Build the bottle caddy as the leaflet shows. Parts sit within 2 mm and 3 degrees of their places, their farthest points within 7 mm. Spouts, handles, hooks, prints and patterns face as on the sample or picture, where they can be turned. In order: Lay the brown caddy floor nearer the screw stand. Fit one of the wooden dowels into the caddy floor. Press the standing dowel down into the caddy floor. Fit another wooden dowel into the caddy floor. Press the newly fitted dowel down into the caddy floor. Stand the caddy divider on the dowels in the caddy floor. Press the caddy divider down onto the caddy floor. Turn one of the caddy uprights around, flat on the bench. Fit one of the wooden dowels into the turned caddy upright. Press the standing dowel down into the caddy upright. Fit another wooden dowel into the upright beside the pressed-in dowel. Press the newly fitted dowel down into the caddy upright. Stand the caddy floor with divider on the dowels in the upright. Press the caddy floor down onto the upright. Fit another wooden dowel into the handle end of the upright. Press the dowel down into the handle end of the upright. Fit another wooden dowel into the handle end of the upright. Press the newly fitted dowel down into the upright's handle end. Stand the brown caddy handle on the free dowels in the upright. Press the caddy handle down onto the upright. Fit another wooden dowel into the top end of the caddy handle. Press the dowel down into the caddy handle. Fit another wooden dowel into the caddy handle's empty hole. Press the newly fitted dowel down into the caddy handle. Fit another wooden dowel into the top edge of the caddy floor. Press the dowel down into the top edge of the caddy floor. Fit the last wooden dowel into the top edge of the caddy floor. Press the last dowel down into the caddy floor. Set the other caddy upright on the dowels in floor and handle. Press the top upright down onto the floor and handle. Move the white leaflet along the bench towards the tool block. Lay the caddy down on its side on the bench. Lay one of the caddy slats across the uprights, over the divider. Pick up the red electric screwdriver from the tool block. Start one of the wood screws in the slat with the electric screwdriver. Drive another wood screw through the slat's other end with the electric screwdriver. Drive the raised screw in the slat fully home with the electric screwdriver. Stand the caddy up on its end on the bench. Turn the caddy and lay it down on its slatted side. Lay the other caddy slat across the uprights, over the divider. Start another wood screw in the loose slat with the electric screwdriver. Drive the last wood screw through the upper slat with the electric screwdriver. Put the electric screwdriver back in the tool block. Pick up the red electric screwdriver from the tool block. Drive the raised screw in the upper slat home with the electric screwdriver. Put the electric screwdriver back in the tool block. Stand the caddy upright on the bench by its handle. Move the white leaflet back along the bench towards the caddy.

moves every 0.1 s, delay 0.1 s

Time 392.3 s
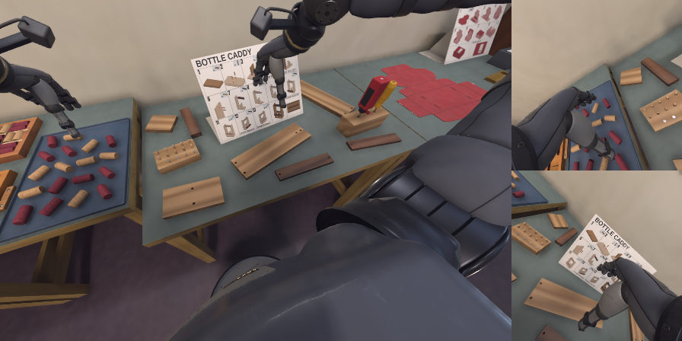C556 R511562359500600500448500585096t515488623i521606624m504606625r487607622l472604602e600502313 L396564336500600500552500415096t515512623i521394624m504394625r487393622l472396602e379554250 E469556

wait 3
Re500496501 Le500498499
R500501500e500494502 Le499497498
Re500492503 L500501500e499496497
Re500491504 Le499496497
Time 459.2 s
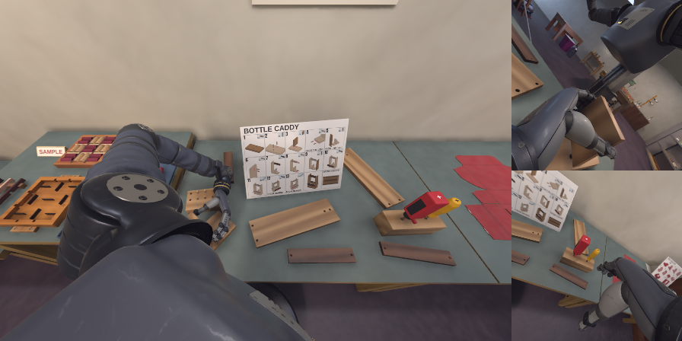C551 R639582258500600500520500598096t515488623i521606624m504606625r487607622l472604602e619564163 L460633306438505422422502562093t518511623i522403625m505402625r488402622l473412609e422577343 E540551

hold
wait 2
L500500500500500500500
Lt493460503
hold
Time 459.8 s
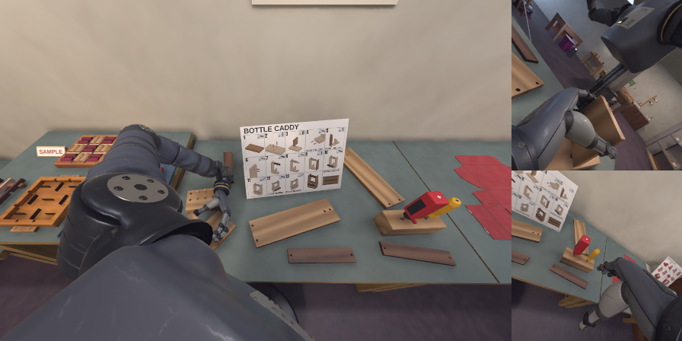C551 R639582258500600500520500598096t515488623i521606624m504606625r487607622l472604602e619564163 L460633306438505422422502562093t517511623i521403625m505402625r488402622l473412609e422577343 E540551

hold
L500500500
Lt493460503
hold
hold
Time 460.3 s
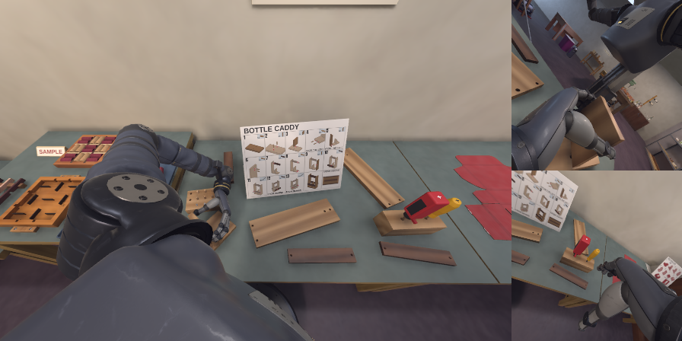C551 R639581258500600500520500598096t515488623i521606624m504606625r487607622l472604602e619564163 L460633306438505422422501562094t516512623i521403625m504402625r488402622l473411609e422577343 E540551

Lt495472504i500518501m501511500r500503500l500499500
Lt499492502i500505501m500503500r500501500
Lt500501500i500499500m500499500r500499500
Lt500502499i500498500m500498500r500498500l500498499
Lt499503498i500497500m500497500r500497500l500497499
Lt499503497i500496500m500495500r500494500l500495498
Lt498509494i500488496m500488497r500489497l499487494
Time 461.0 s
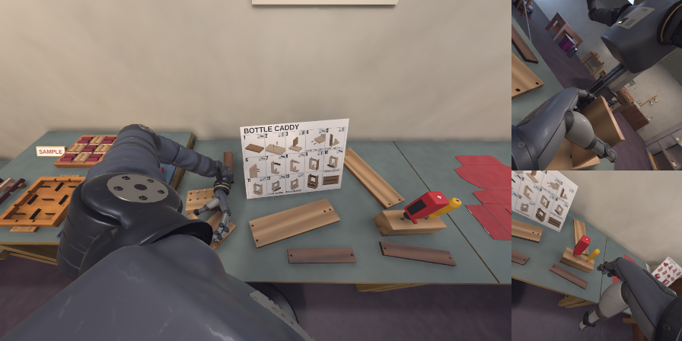C551 R639581258500600500520500598096t515488623i521606624m504606625r487607622l472604602e619564163 L461633306438505422422502562096t516516621i521398625m504398625r488398622l473407608e422577343 E540551

Lt499506497i500490497l500487493
Lt499501500i500494497m500494498
Lt497495503r500498499l500493496
Lt499496502
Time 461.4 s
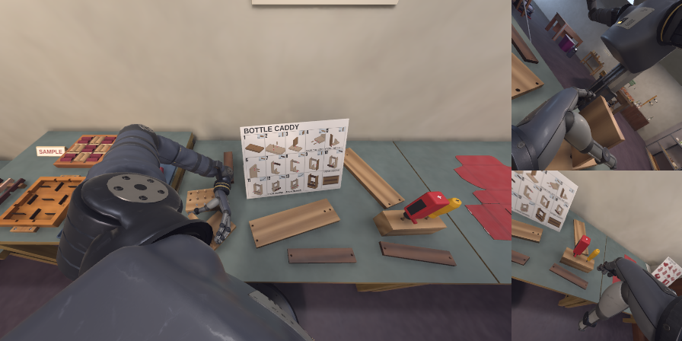C551 R639581258500600500520500598096t515488623i521606624m504606625r487607622l472604602e619564163 L461633306438505422422502562096t514520619i521389621m504389622r488389619l473397603e422577343 E540551

Lt501498501l500497498
Lt503500500l499496497
Lt501500500
L501502502l498494496
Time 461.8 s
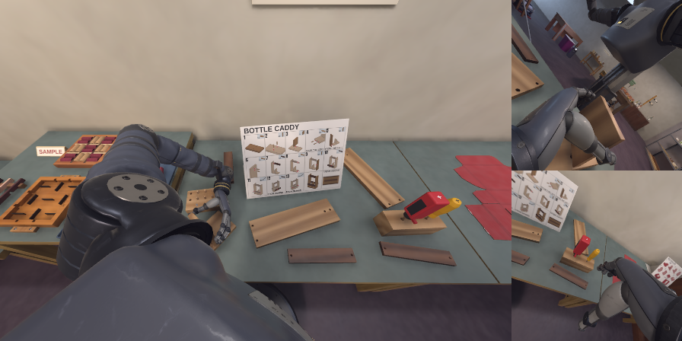C551 R639581258500600500520500598096t515488623i521606624m504606625r487607622l472604602e619564163 L461633306438505422422502562096t516517620i521389621m504389622r488389619l473395601e422577343 E540551

L503503505501500500500i500500501l499496498
L507502509501499500500l499496497
L510499513502498500500l500499499
L511497517504496499500
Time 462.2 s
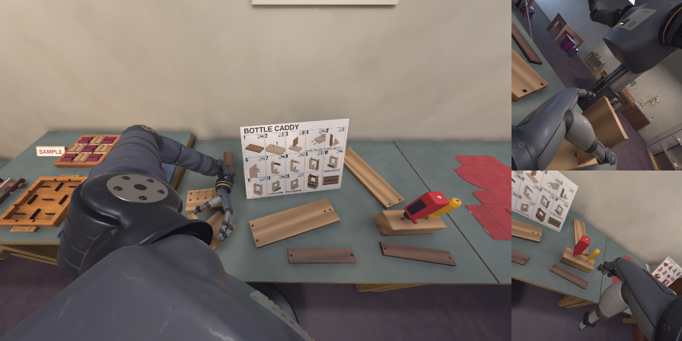C551 R639581258500600500520500598096t515488623i521606624m504606625r487607622l472604602e619564163 L463634310439506421421501561096t515517620i521389622m504389622r488389619l472390599e424577343 E540551

L511494518507494499500
L509490519509491498500
L507486519511489498500
L506483519513489498500
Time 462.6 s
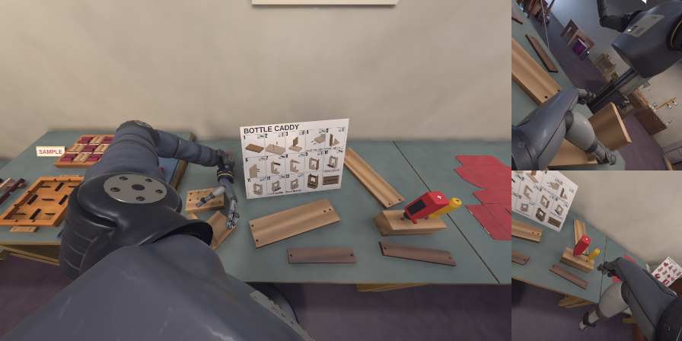C551 R639581258500600500520500598096t515488623i521606624m504606625r487607622l472604602e619564163 L468630317449518416414496551096t515517620i521389622m504389622r488388619l472391599e420572343 E540551

L506480520514489498500
L506477520515490498500
L507476520515491499500
L508476520515492499500
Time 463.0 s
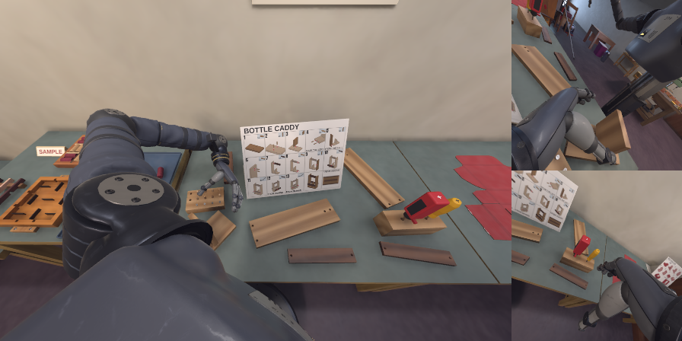C551 R639581258500600500520500598096t515488623i521606624m504606625r487607622l472604602e619564163 L471622326463538415407488536096t515517620i521389622m504389622r488388619l472391599e412562340 E540551

L509477519516493499500
L511477519517494499500
L512477519517494499500
L513477519516494498500
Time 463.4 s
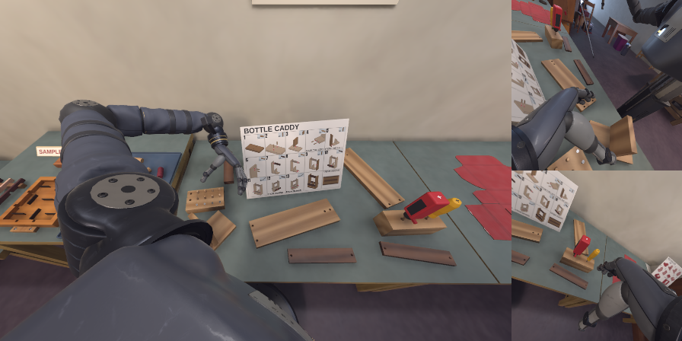C551 R639581258500600500520500598096t515488623i521606624m504606625r487607622l472604602e619564163 L476612335471558424404482523096t515517620i521389622m504389622r488388619l472391599e407556336 E540551

L513478519516494498500
L513479519517494499500
L513479519516493499500
L513478519516492499500
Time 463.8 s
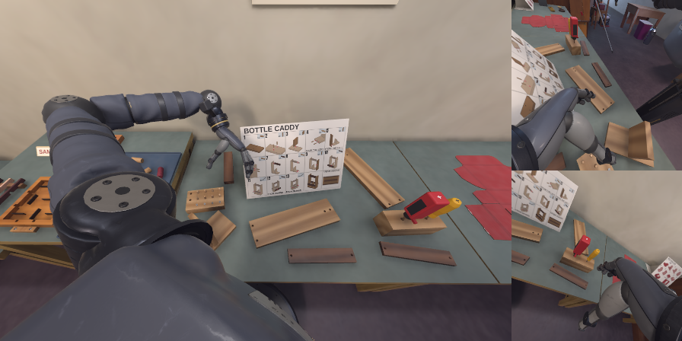C551 R639581258500600500520500598096t515488623i521606624m504606625r487607622l472604602e619564163 L482604344479576438402480509096t515517620i521389622m504389622r488388619l472391599e404552334 E540551

L513479519516492499500
L514480519515491498500
L514481520515491498500
L513481520515491499500
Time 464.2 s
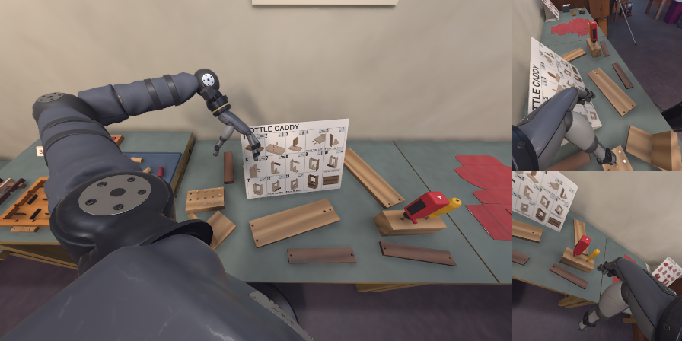C551 R639581258500600500520500598096t515488623i521606624m504606625r487607622l472604602e619564163 L488596353488588455402482492096t515517620i521389622m504389622r488388619l472391599e403551333 E540551

L513482520515492498500
L514483521516492498500
L514484521516492498500
L514484521516492497500
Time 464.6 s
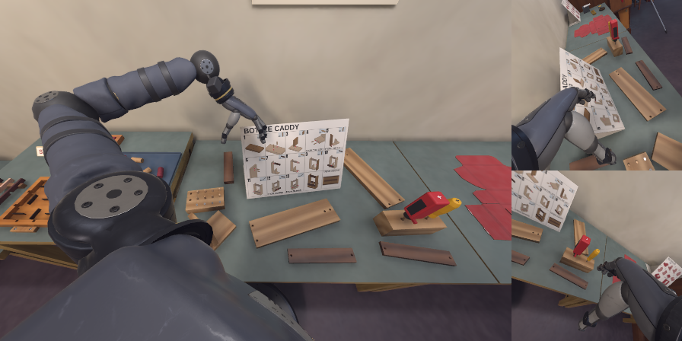C551 R639581258500600500520500598096t515488623i521606624m504606625r487607622l472604602e619564163 L494588363494597475404488476096t515517620i521389622m504389622r488388619l472391599e404550334 E540551

L514486520515493497500
L513488519514494498500
L511490516512494498500
L507493511508496498500
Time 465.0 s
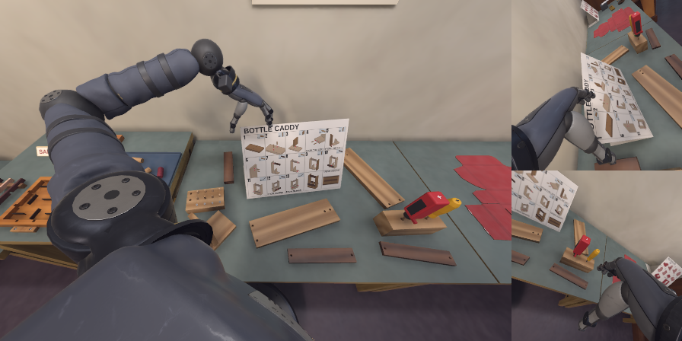C551 R639581258500600500520500598096t515488623i521606624m504606625r487607622l472604602e619564163 L500583371499600495406498465096t515517620i521389622m504389622r488388619l472391599e406550336 E540551

L504496506505498499500
L501498503
L500499501501500500500
L500500500
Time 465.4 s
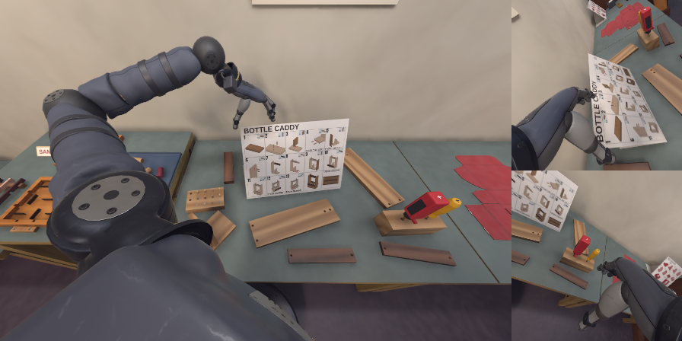C551 R639581258500600500520500598096t515488623i521606624m504606625r487607622l472604602e619564163 L501582373500600500407500464096t515517620i521389622m504389622r488388619l472391599e406551336 E540551

hold
B500500501
B500500507
B500500519
B500500533
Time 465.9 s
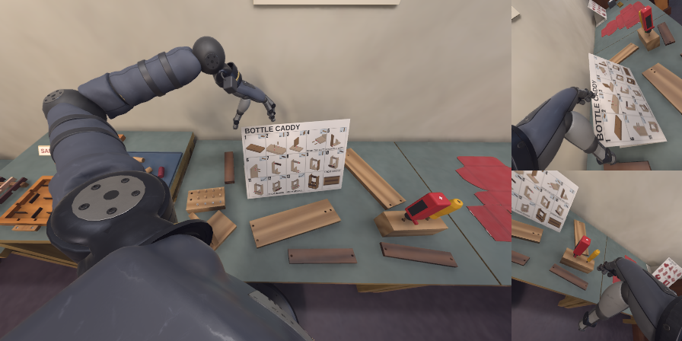C551 R639582258500600500520500598096t515488623i521606624m504606625r487607622l472604602e619564163 L501582373500600500407500464096t515517620i521389622m504389622r488388619l472391599e406551336 E540551

R499500502 L498500501 B500500545
B500500554
L498500501 B500500563
R499499500 B500500570
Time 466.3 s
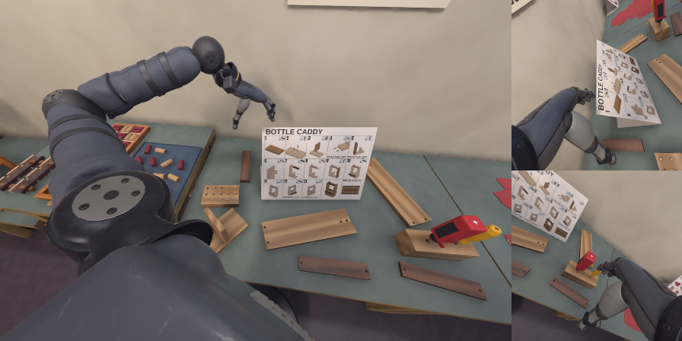C551 R639582258500600500520500598096t515488623i521606624m504606625r487607622l472604602e619565163 L501582373500600500407500464096t515517620i521389622m504389622r488388619l472391599e406550336 E540551

L499500499 B500500575
R499500501 B500500577
L499500500500499500500 B500500578
R500500500 B500500576
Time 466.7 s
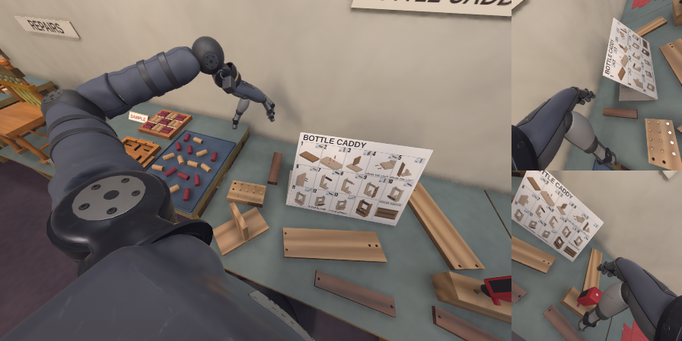C551 R639581258500600500520500598096t515488623i521606624m504606625r487607622l472604602e620565164 L500582373500600500407500463096t515517620i521389622m504389622r488388619l472391599e406550335 E540551

B500500572
B500500566
B500500558
B500500548
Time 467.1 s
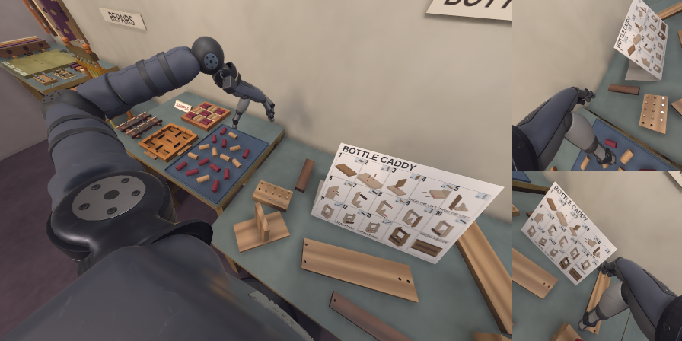C551 R639581258500600500520500598096t515488623i521606624m504606625r487607622l472604602e620565164 L500582373500600500407500463096t515517620i521389622m504389622r488388619l472391599e406550335 E540551

R501500499 L501500499 B500500537
R501500498 L502500499 B500500525
L502500499500501500500 B500500512
R500500498 L502500500
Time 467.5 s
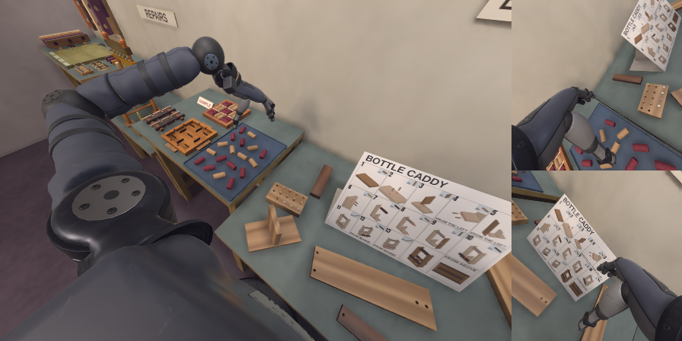C551 R639581258500600499520501598096t515488623i521606624m504606625r487607622l472604602e620565163 L501582373500600500407500463096t515517620i521389622m504389622r488388619l472391599e406550336 E540551

hold
hold
hold
L501502496500502500500t500498501i500503501m500501501r500501501l500502501
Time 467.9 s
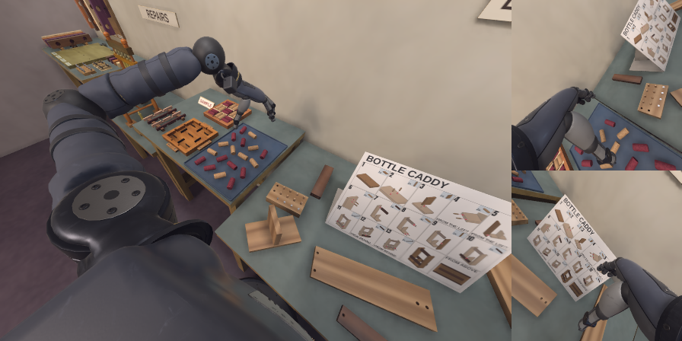C551 R639581258500600500520500598096t515488623i521606624m504606625r487607622l472604602e619564163 L501582373500600500407500464096t515517620i521389622m504389622r488388619l472391599e406551336 E540551

L503504491500504500500t500490504i500512504m500510503r500509503l500508506
L507507483499507501500t500488504i500513504m500512503r500512503l500510506
L511511476499511501500i500510502m500511502r500511502l500509505
L514514469499515501500t500493501i500510500m500512500r500512500
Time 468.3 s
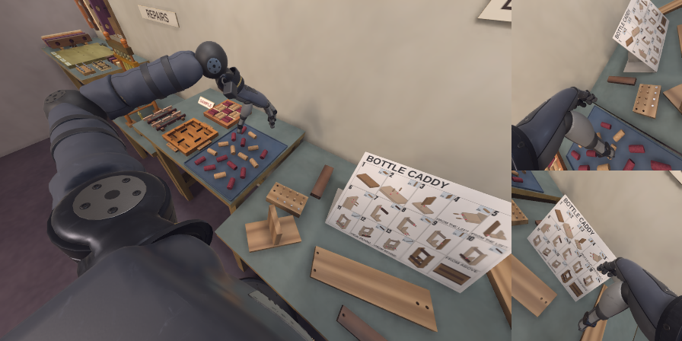C551 R639581258500600500520500598096t515488623i521606624m504606625r487607622l472604602e619564163 L504585367499600499403499474090t515506624i521402626m504400626r488400622l472400605e407551337 E540551

L515516464499517502500i500511500m500511500r500511500
L515518462499517502500i500511500m500512500r500511500
L515518461498517501500t500491500i500512500m500512500r500512500
L515518462498518501500t500489500i500511500m500512500r500512500
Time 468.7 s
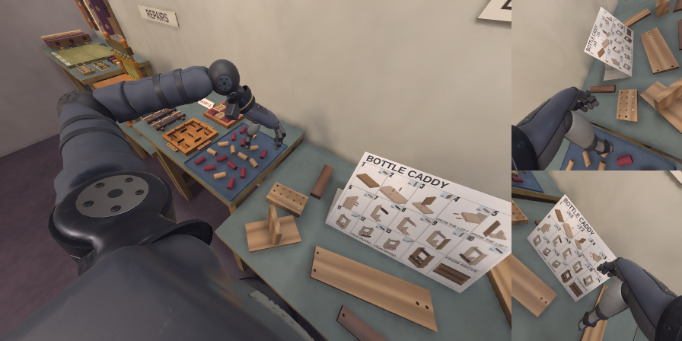C551 R639581258500600500520500598096t515488623i521606624m504606625r487607622l472604602e619564163 L510593351497600498400497499071t515501625i521416626m504415625r488414622l472402605e410553339 E540551

L514518463499518500500t500490500i500505500m500505500r500505500
L512518463499518500500t500490500i500504500m500504500r500504500l500491495
L511518464499517500500t500490500
L510517464499517500500t500494499i500506499m500504499
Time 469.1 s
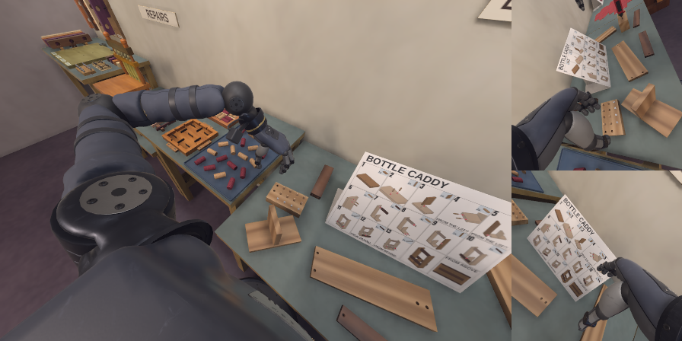C551 R639581258500600500520500598096t515488623i521606624m504606625r487607622l472604602e619564163 L516600335495600498403496525050t515487625i521423626m504422625r488421622l472395602e416557343 E540551

L510518463499517499500t500500499i500501500m500501500r500501500l500500501
L509518462499518498500t500497500i500501500m500502500l501508505e517508509
L509518462499518498500t501486498i500505499m500504499l501515508e519510509
L508518462500517498500t500498500i499500500m500501500l500503502
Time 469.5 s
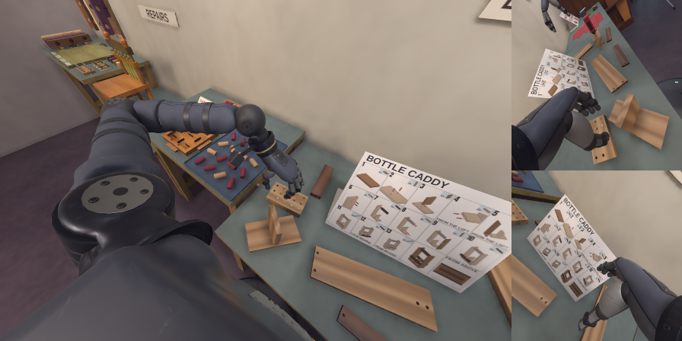C551 R639581258500600500520500598096t515488623i521606624m504606625r487607622l472604602e619564163 L520608319497600498413498550041t516481624i521426625m504425625r488422622l472401605e424562347 E540551

L507520463500516498500i500497500m500498500l500510504
L506520469501515498500l500516502
L505517477501513498500
L503513486500509498500
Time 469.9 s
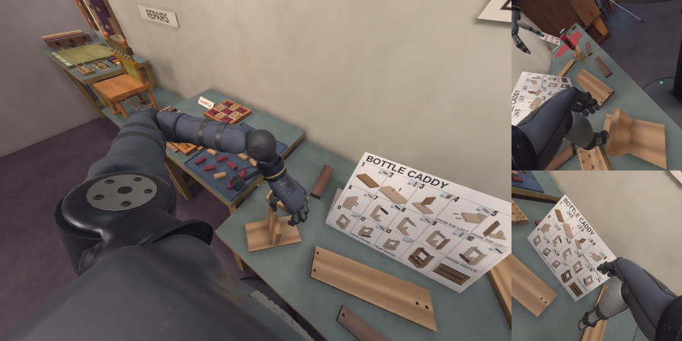C551 R639582258500600500520500598096t515488623i521606624m504606625r487607622l472604602e619564163 L522617306499600500426499568045t515483624i521423625m504423625r488422622l472419609e432569350 E540551

L501508493500505499500l500502500
L499504498
hold
L500500500500500500500
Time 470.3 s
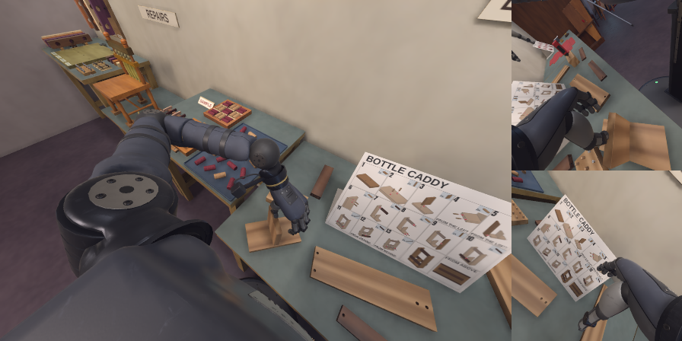C551 R639582258500600500520500598096t515488623i521606624m504606625r487607622l472604602e619564163 L523619304500600500430500571045t515483624i521423625m504423625r488422622l472421609e434570350 E540551

hold
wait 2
L500502500
L501505500
L501508500
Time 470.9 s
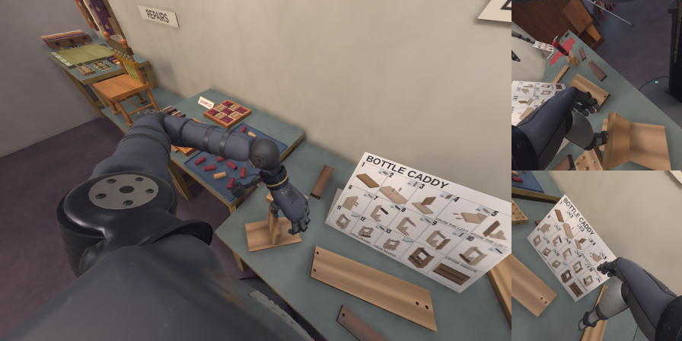C551 R639582258500600500520500598096t515488623i521606624m504606625r487607622l472604602e619564163 L523620304500600500430500571045t515483624i521423625m504423625r488422622l472421609e434571350 E540551

L501510500
L501511500
L500511500
L499514501
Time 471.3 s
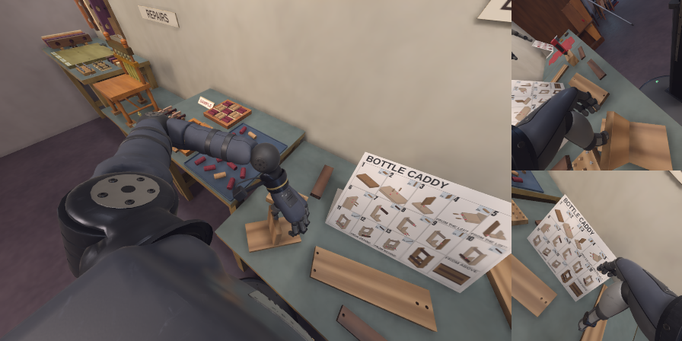C551 R639582258500600500520500598096t515488623i521606624m504606625r487607622l472604602e619564163 L524623304500600500430500571046t515484624i521423625m504423625r488422622l472421609e435572350 E540551

L499516501
L499518501t500498501
L499520501t499498501
L499520501
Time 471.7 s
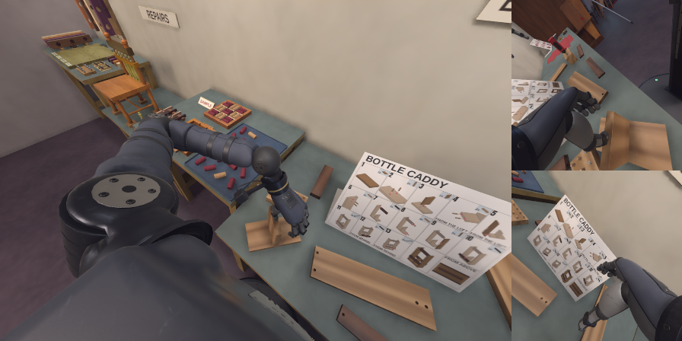C550 R639582258500600500520500598096t515488623i521606624m504606625r487607622l472604602e619564163 L524625304499600502429498571046t516485623i521423625m504423625r488422622l472421609e435574350 E540551

L498522501
L498522502t499497502
Lt500496502
hold
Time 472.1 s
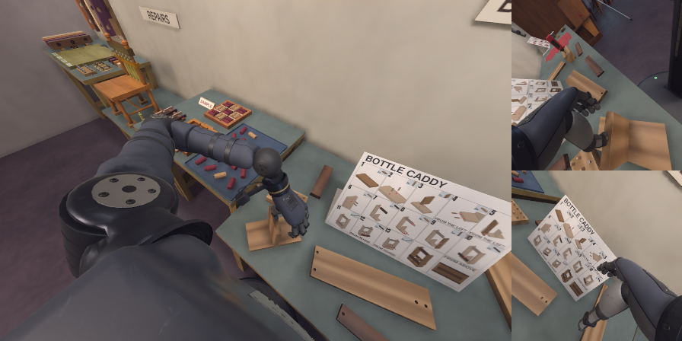C550 R639582258500600500520500598096t515488623i521606624m504606625r487607622l472604602e620564164 L524625305498600504429496571047t515485623i521423625m504423625r488422622l472421609e437574351 E540551

Lt500495502
hold
hold
L498520503
L498516503t500495501
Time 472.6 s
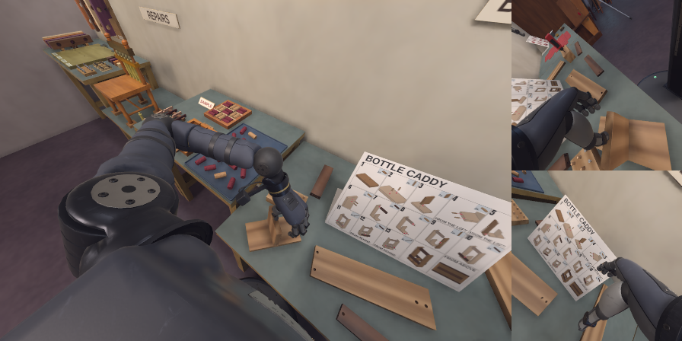C550 R639582258500600500520500598096t515488623i521606624m504606625r487607622l472604602e620564164 L524625305497600504429495571046t515484625i521423625m504423625r488422622l472421609e437574352 E540551

L498508503
L498499503
L499488506495497497500t499497500
L499477510497493498500t499499500
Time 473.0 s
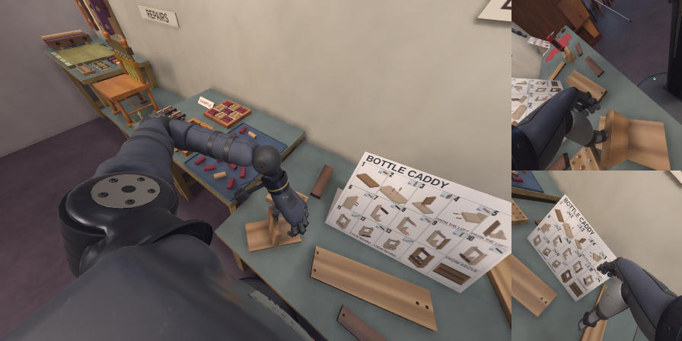C551 R639581257500600500520500598096t515488623i521606624m504606625r487607622l472604602e619564162 L523623305498600501428498570041t515480625i521423625m504423625r488422622l472421609e434572349 E540551

L497472519498488499500t500502499
L495473528498485500500t500504499
L493476537499483501500
L491479542500482502500
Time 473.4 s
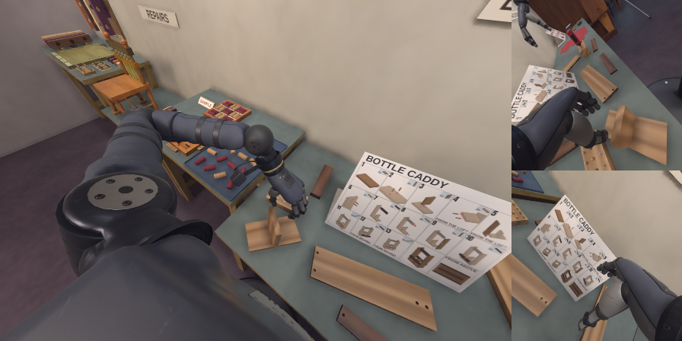C551 R639581258500600500520500598096t515488623i521606624m504606625r487607622l472604602e619564163 L521611316498600498416499554044t515483625i521423625m504423625r488422622l472421609e426565348 E540551

L489480543500481501500
L488481541500481501500
L486480539500481501500
L486480539501481501500
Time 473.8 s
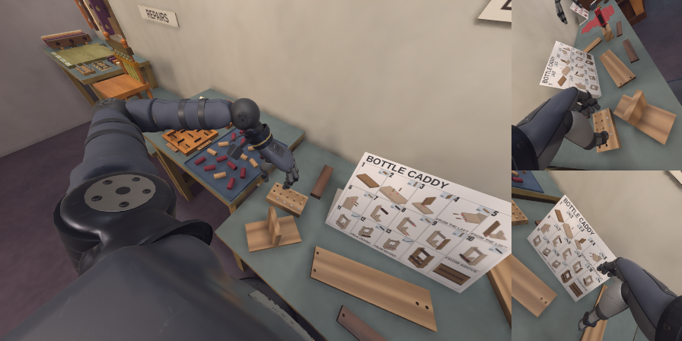C551 R639581258500600500520500598096t515488623i521606624m504606625r487607622l472604602e619564163 L516603334497600497404498528045t515483624i521423625m504423625r488422622l472421609e416558343 E540551

L485480539501482501500
L485479540501482501500
L484479540501481501500
L484480539501481500500
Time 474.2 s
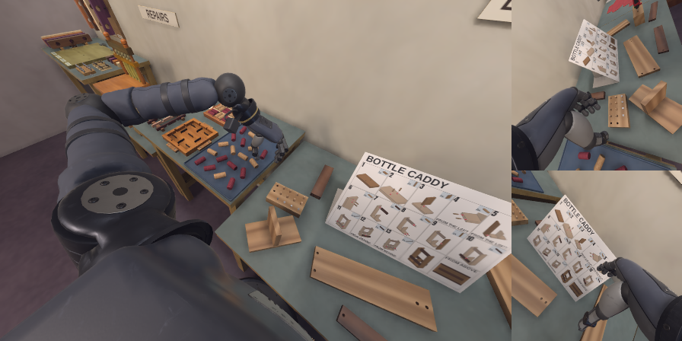C551 R639582258500600500520500598096t515488623i521606624m504606625r487607622l472604602e619564163 L510594351497600497400497500045t515483624i521423625m504423625r488422622l472421609e410554339 E540551

L484480538501481500500
L485481536502482499500
L486483532502484499500
L488485527502486499500
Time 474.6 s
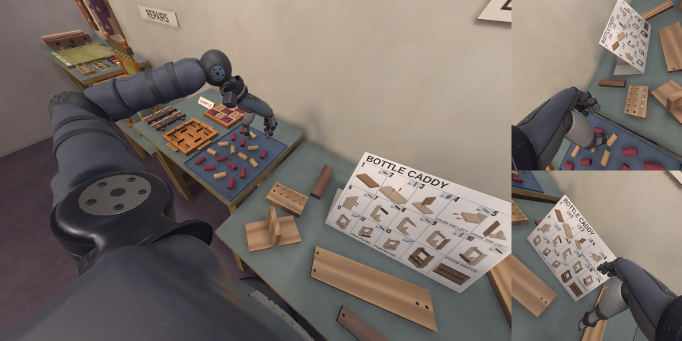C551 R639582258500600500520500598096t515488623i521606624m504606625r487607622l472604602e619564163 L503585366499600499403498474045t515483624i521423625m504423625r488422622l472421609e407551336 E540551

L492490520501490499500
L496494512501494499500
L498497505
L499499501
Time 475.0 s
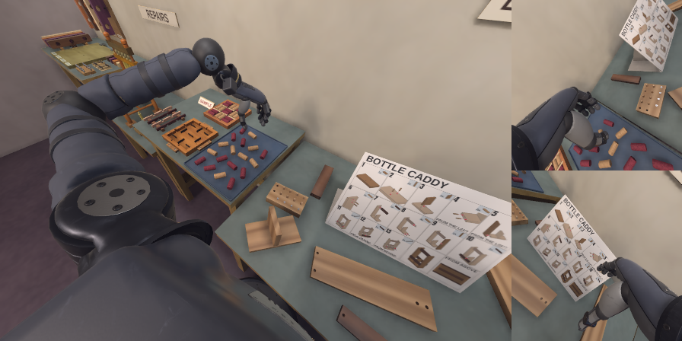C551 R639582258500600500520500598096t515488623i521606624m504606625r487607622l472604602e619564163 L501582373500600500407500464045t515483624i521423625m504423625r488422622l472421609e406551335 E540551

L500500500500500500500
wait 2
L500501499 B497500492
B492500477
R500500498 L500500498 B487500459
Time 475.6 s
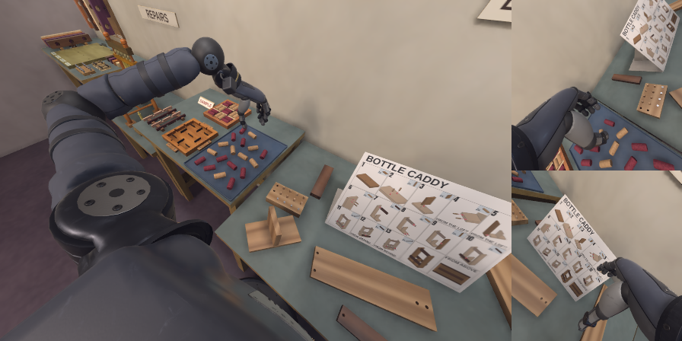C551 R639582257500600499520501598096t515488623i521606624m504606625r487607622l472604602e618564160 L501583372500600500407500464045t515483624i521423625m504423625r488422622l472421609e406551335 E540551

R500499496 L501498497 B482501446
R500499496 B478501436
L501499499 B477501431
R499500499 B477502430
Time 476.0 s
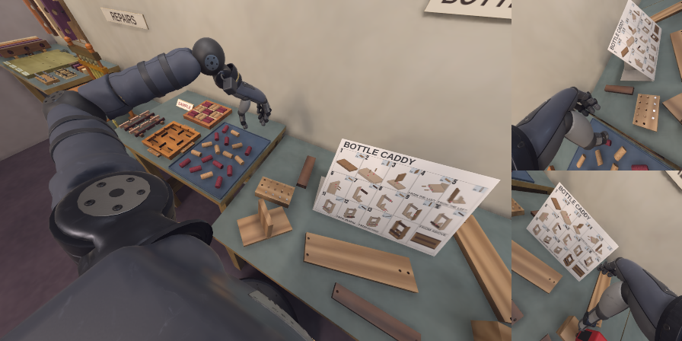C551 R639582257500600500520500598096t515488623i521606624m504606625r487607622l472604602e616564158 L501582373500600500407500464045t515483624i521423625m504423625r488422622l472421609e408551337 E540551

B478501433
B480501442
L499500500 B484501454
B488501467
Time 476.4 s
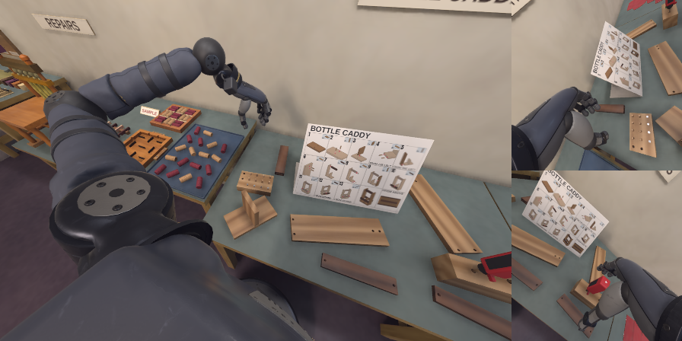C551 R639582257500600500520500598096t515488623i521606624m504606625r487607622l472604602e617564160 L501582373500600500407500464045t515483624i521423625m504423625r488422622l472421609e407551337 E540551

R500500502 L499501501 B494500484
R499500504 L498501502
hold
hold
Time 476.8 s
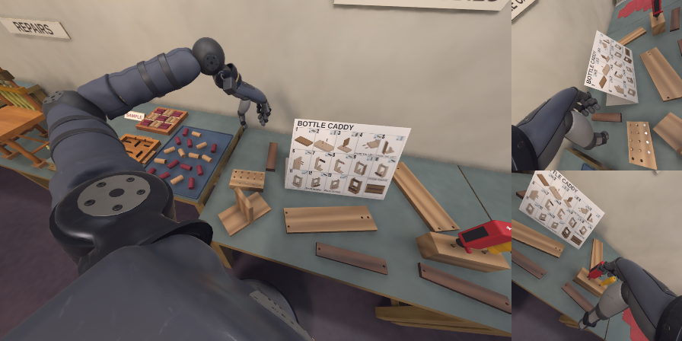C551 R639582258500600500520500598096t515488623i521606624m504606625r487607622l472604602e619564163 L501582373500600500407500464045t515483624i521423625m504423625r488422622l472421609e406551336 E540551

hold
hold
L503502497499498500500t500506500i500494500m500494500r500494500l500494500
L508507495498496501500t500514500i500485500m500486500r500486500l500487499
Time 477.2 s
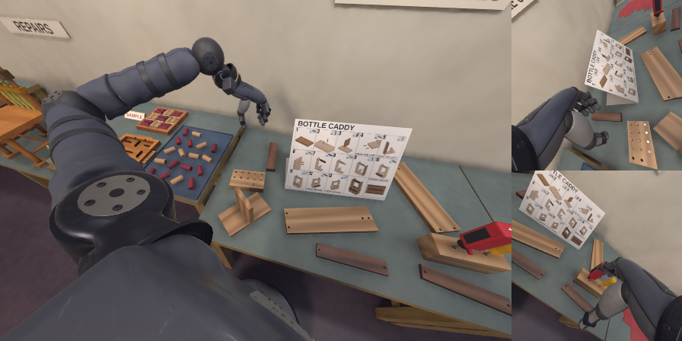C551 R639582258500600500520500598096t515488623i521606624m504606625r487607622l472604602e619564163 L501582373500600500407500463045t515483624i521423625m504423625r488422622l472421609e406551336 E540551

L516514491496493502500t500522500i500478500m500479500r500480500l500482496
L522519487494490502500t501524498i500482500m500476499r500479499l500483493
L529524482493487502500t501520496i500480496m500479497r500482497l500483491
L533527479493485503500t500513496m500486497r500486497
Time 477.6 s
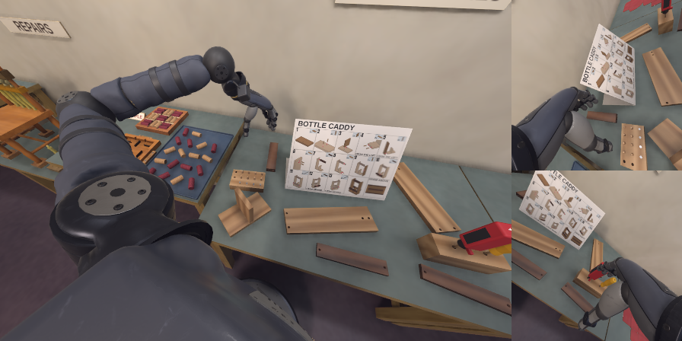C551 R639582258500600500520500598096t515488623i521606624m504606625r487607622l472604602e619564163 L508589368498600492412495453094t515508624i521400625m504398625r488399622l472401605e413555341 E540551

L534529477494484503500t500507497l499491494
L535530477495483503500r500496499
L535531477496482503500i500499499
L535530476498482502500l500498499
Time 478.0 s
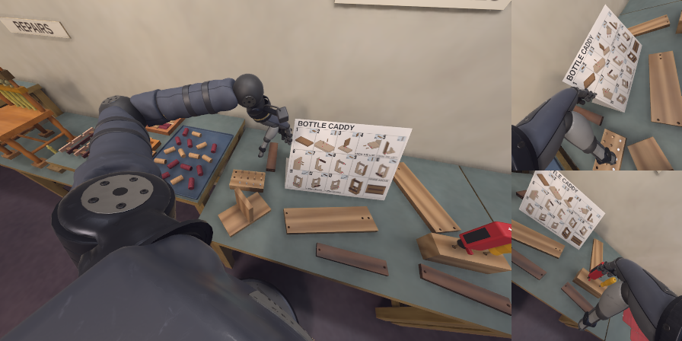C551 R639582258500600500520500598096t515488623i521606624m504606625r487607622l472604602e619564163 L523601358497599483426486434096t515517620i521389622m504388622r488388619l472392600e428563349 E540551

L534531475499482501500e544521512
L534531475500482501500e546520510
L534531476500482501500e550523506
L534531475500482501500
